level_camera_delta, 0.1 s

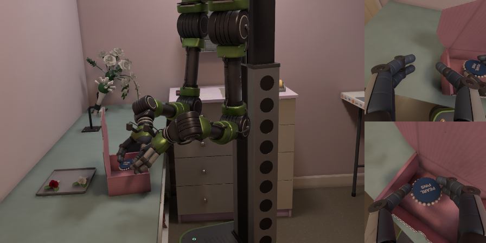R -233 518 1305, -52 74 -42, -71 -10 69, 52, tips 0 -36 145, 12 28 146, -12 39 147. L -180 473 1163, -78 62 -13, -16 0 99, 40, tips 0 29 145, 12 -27 147, -12 -27 147. Base. Camera 614, -1 27 96, 100 5 0

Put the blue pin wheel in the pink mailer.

R493532494500500500486t500507499i500501500m500488499 L500500500500500500501t500500500i500500500m500500500
